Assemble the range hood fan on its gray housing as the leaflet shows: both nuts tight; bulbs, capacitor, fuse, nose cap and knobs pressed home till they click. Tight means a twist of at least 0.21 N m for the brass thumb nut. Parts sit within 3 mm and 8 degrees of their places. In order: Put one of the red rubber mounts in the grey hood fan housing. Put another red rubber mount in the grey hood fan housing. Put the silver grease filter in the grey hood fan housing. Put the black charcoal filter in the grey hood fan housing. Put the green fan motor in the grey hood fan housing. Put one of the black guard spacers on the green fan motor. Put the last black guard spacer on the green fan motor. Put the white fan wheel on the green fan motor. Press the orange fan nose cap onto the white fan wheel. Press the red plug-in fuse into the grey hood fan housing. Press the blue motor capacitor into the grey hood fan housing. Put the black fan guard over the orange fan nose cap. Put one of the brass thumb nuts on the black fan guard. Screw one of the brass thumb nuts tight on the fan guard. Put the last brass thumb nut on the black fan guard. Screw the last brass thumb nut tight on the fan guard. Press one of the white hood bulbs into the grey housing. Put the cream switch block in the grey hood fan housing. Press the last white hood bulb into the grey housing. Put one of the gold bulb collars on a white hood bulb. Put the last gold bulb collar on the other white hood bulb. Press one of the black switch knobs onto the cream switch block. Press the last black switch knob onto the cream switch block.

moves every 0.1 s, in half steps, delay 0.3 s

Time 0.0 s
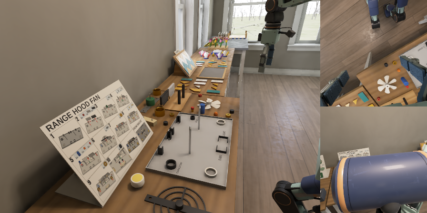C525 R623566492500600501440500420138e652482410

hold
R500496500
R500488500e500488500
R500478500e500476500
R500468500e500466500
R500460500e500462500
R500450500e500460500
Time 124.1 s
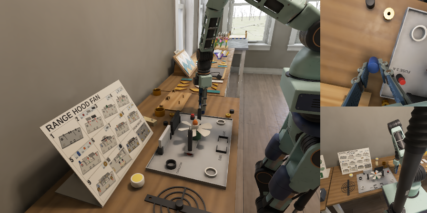C525 R550617501500600500515500401028e563472459

R452434431
R443438416
R439442406
R440448404e512478408
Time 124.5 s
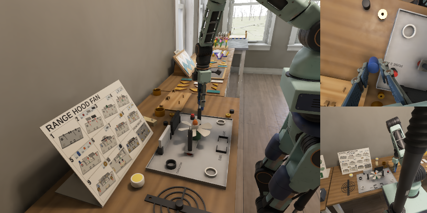C525 R545607495499600500515501401028e565463446

R440452399e515484411
R440466393e512492421
R442482392e507500430
R445494389e504508433
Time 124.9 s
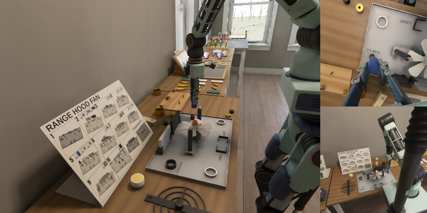C525 R534595477499600501515501401028e567458431

R447500383e503514436
R449502383e504516438
R451502384e505518439
R456506384e503524440
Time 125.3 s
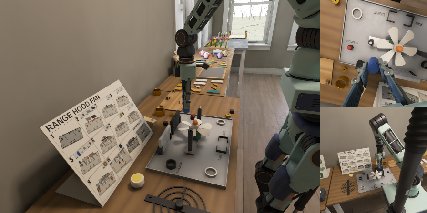C525 R521590453500600501515501401028e570458414

R459516383e500530444
R462534384e494540444
R466548388e489550448
R473558401e487554453
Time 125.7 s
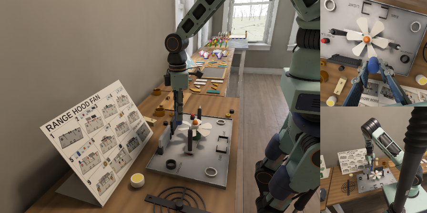C525 R511591427500600501515500401028e571463400

R479558418e486552462
R488552444e488540477
R492540471e489528489
R497522488e494514496
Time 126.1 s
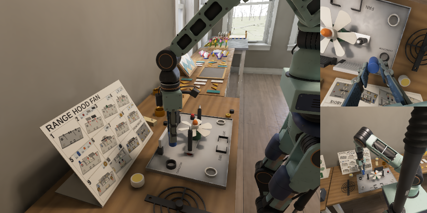C525 R504601403501600501515501401028e569474388

hold
hold
hold
hold
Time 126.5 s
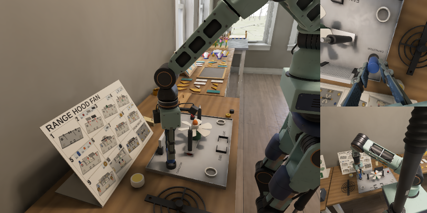C525 R502610394500600500515500401028e566481384

hold
R500504500
R500508500
R498510501
R498510501
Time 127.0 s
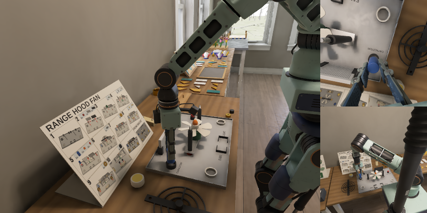C525 R502610394500600500515500401028e566481384

R500510500
R502510499
R500510500
R500512500
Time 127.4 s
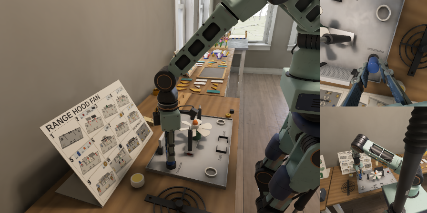C525 R502612394500600500515500401028e566482384

R500512500
R500514500
R500514500
R500516500
